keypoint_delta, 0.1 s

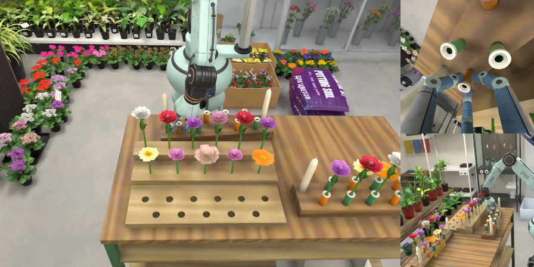R -52 743 829, -29 95 13, 22 20 -95, 17, tips 0 -16 146, 14 8 146, -15 9 146. Base. Camera 820, 2 69 73, 100 -3 0

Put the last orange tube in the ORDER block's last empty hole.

R500500500499499505501501494t500496500i503502500m497502500 B500500500
